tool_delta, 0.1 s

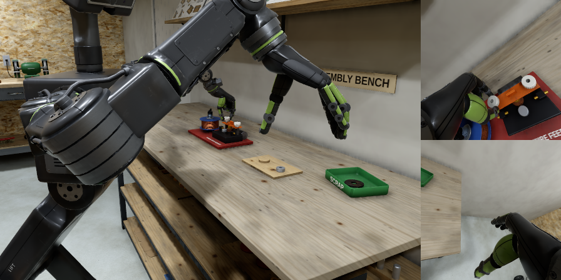R 148 142 565, 0 100 0, 99 0 -13, 96, tips 15 -12 123, 21 106 124, 4 106 125, -13 107 122, -28 104 102. L 68 333 1536, -1 100 0, -88 -1 -47, 11, tips 15 -29 124, 15 -66 125, 7 -44 63, -10 -43 56, -22 -41 51. Base. Camera 435, 0 27 96, 100 1 0

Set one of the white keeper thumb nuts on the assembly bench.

R500500500500500500500t500500500 L500500498500500458489t502488497i502515495m500500500r500500500l501501501 B500500500
